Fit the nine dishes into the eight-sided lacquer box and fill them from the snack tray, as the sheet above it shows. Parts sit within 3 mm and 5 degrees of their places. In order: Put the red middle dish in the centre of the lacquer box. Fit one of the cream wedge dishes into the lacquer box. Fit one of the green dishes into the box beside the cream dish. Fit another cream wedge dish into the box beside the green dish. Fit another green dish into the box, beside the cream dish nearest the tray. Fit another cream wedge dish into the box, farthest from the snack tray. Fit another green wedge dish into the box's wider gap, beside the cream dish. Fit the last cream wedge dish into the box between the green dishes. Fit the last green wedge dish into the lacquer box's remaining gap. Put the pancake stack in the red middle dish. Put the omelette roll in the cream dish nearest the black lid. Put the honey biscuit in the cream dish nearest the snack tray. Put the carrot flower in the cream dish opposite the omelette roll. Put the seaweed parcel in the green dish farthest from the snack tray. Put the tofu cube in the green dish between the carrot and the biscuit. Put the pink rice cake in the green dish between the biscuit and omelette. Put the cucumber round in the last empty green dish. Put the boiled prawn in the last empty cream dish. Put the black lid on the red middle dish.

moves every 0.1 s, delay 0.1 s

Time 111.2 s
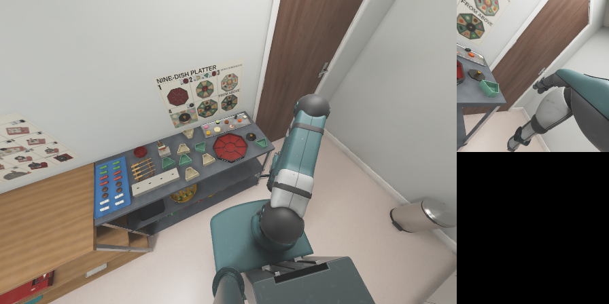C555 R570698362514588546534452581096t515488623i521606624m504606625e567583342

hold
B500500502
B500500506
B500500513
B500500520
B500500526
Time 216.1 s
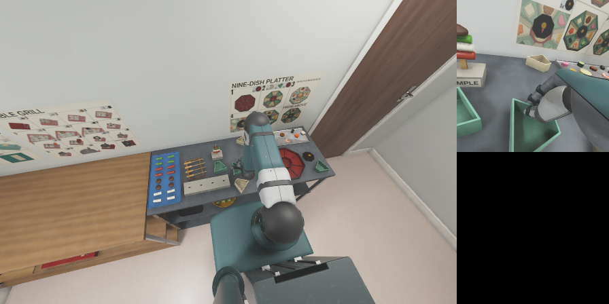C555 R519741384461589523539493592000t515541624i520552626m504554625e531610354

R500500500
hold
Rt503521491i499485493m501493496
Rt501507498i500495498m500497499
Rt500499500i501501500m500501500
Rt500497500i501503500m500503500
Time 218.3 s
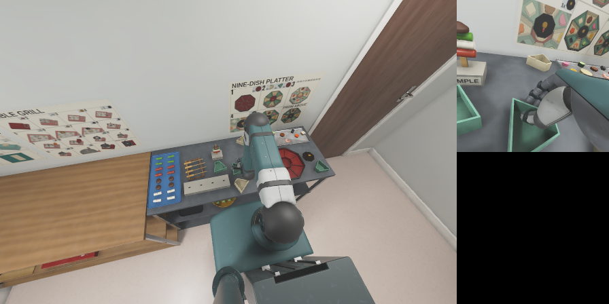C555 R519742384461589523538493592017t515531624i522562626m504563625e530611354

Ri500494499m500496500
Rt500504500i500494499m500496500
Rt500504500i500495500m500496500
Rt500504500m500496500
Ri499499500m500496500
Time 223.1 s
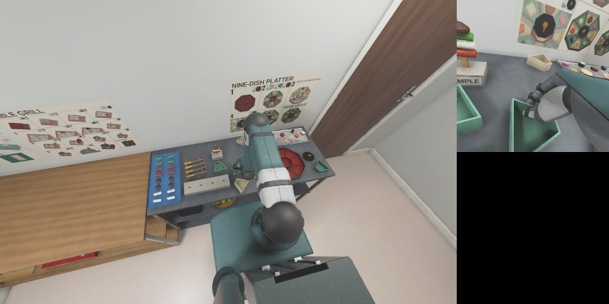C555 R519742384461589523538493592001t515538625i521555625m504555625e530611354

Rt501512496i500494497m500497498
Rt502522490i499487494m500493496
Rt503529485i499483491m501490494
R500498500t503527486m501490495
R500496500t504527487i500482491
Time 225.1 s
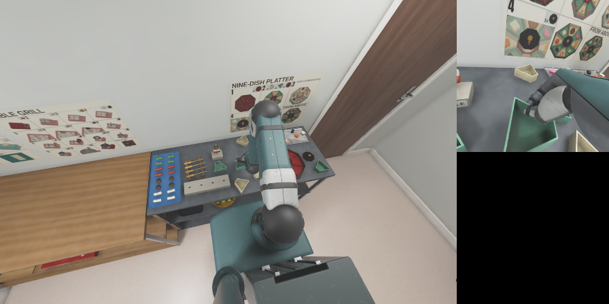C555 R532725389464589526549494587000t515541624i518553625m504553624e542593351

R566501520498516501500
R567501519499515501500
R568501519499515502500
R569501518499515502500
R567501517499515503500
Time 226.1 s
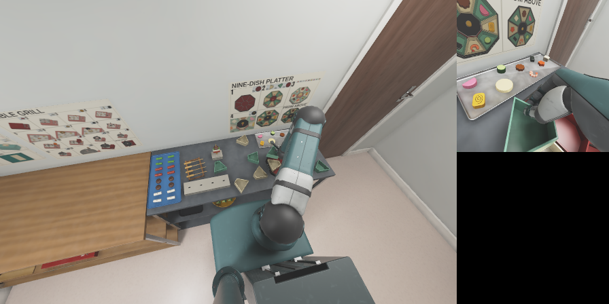C555 R590726407472588538584503555000t515541624i518553625m504553624e572596345

hold
R501500500500500500500
R501500500
R500500500500500499500
R499500501501496496500
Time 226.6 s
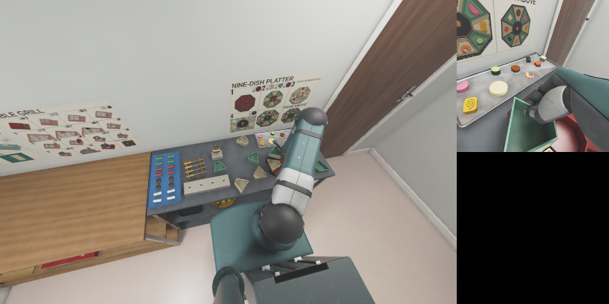C555 R593726407472588538584503553000t515541624i518553625m504553624e574597344

R498501502501494493500
R499507501501494493500
R499514501501496495500
R499519500
R499519500
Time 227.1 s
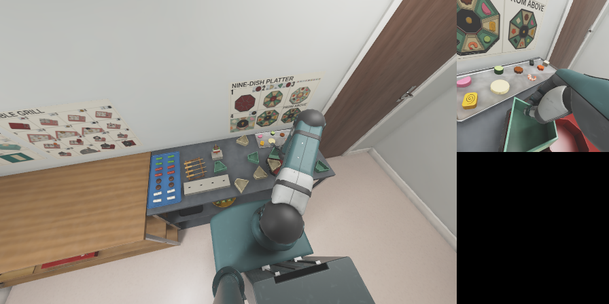C555 R593729408477590538580495560000t515541624i518553625m504553624e574601345

R500516500
R500513500
R501507500
hold
Rt503527487i501481491m500493497
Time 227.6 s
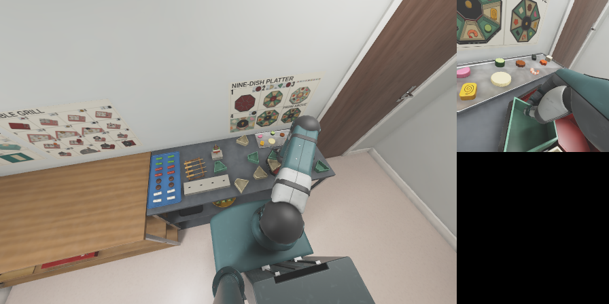C555 R593737407477590538580495560000t515541624i518553625m504553624e574608346

hold
hold
R498500500500499500500i499484492
R497501500499499499500
R498503500
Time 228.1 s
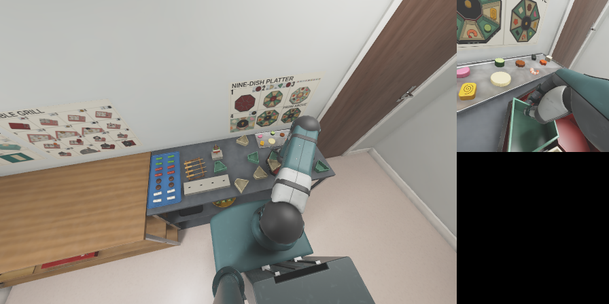C555 R592737408478590538579494561000t515541624i524552625m503553625e574608346

R498505500i495487494
R498507500500500500500
R498507501i496486493
Rt504527487i499482491
hold
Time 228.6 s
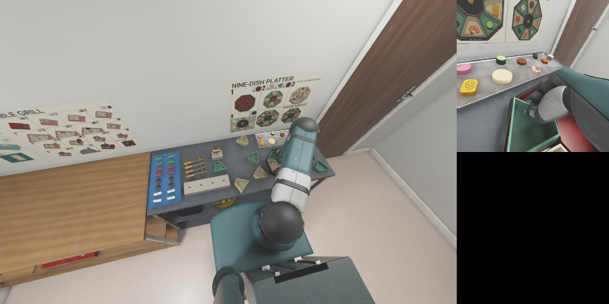C555 R592740408478590537579495561000t514542623i521554625m503553625e574610347

R500501500
hold
Rt503520492i500485494m501494497
Rt501507498i500495498m501498499
R499500500t500499500i499501500m500501500
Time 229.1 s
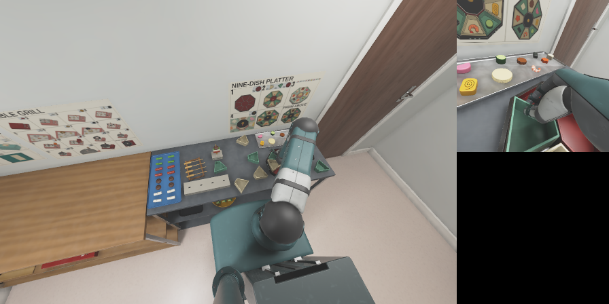C555 R592740407478590537579495561000t515541624i522554625m503553625e574611347

Rt499497500i499503500m499503500
Rt499496500i500505500m499505500
Rt500492500i500508500m500509500
Ri500506500m501507500
Rm501504500
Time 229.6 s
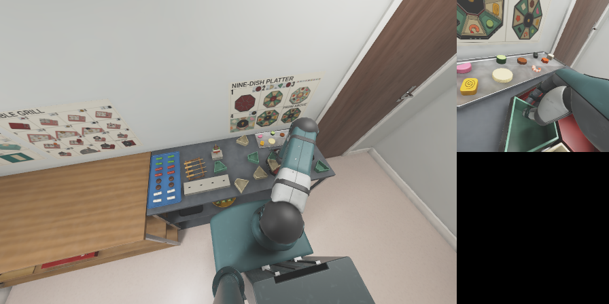C555 R592740407477590537579495561012t514534624i521561625m503561625e574611347

hold
Rm501500500
R500499500
R500493500
R500486500
R500484500
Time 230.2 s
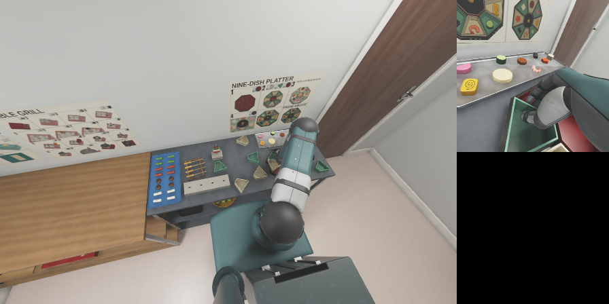C555 R592739407478590537579494561017t515531624i521563625m504563625e574610347

R500485500
R500491500
hold
hold
hold
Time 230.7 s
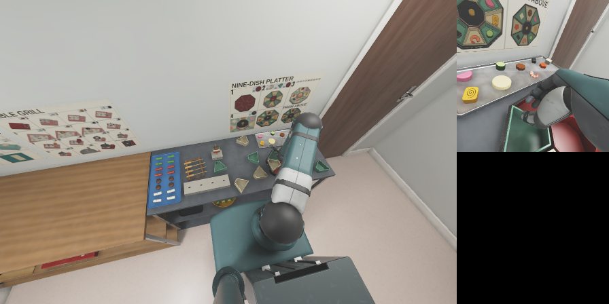C555 R592733408478590537579494561017t515531624i521563625m504563625e574604346

R493494504499495497500
R484489510498490493500
R468490520496480487500
R454496528495471481500
R444499534495465476500
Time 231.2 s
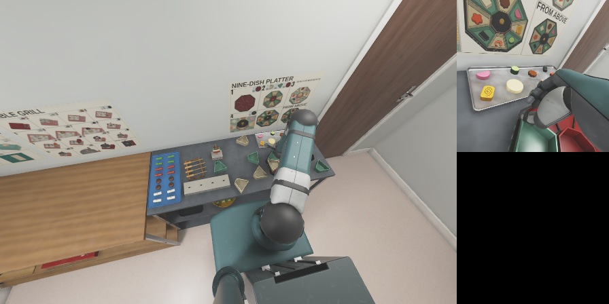C555 R581730415486595527558486580017t515531624i521563625m504563625e566602349

R440500536496463474500
R439500535497463473500
R438500534498463473500
R437501533499464472500
R437502533500464472500
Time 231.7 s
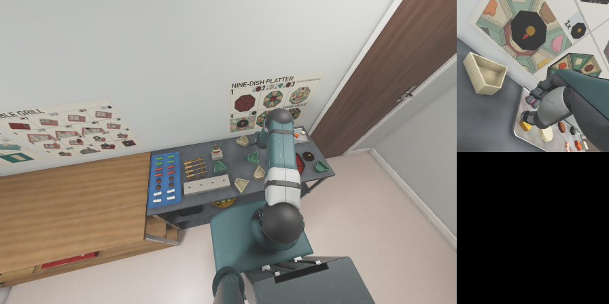C555 R552730432518596523486480597017t515531624i521563625m504563625e546606353

R440502532502465472500
R444503529503468474500
R457508521503476480500
R471512513502484487500
R485509506501493494500
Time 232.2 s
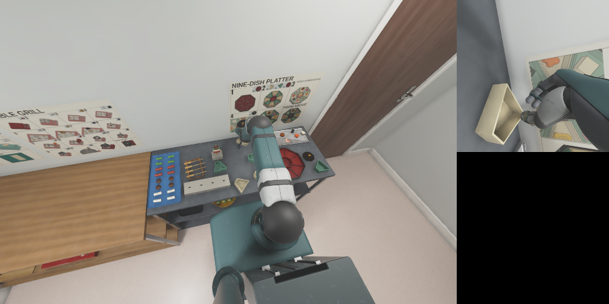C555 R529733445540582540437493577017t515531624i521563625m504563625e533617354

R493503502501497498500
R498500500
hold
R500501500
R501505500500501501500
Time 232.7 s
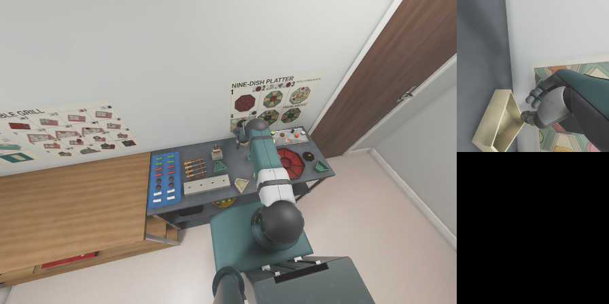C555 R527734446541581542435494575017t515531624i521563625m504563625e532619354

R501510499
R501513499501501501500
R500513500
R500511500
R500509500
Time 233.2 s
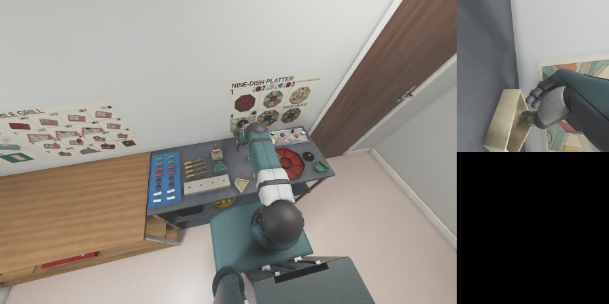C555 R527740446540582542436492576017t515531624i521563625m504563625e532625354

R500505500
hold
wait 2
Rt500504500i500495500m500495500
hold
Rt500504500i500495500m500495500
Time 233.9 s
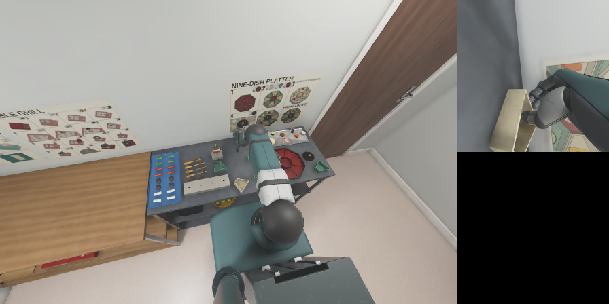C555 R527741446540582542436492576013t515533624i521561625m504561625e532626354

Rt500504500i500495500m500495500
Rt500504500i500495500m500495500
Rt500504500i500495500m500495500
Rt500504500i500495500m500495500
Rt501504499i500497499m500498499
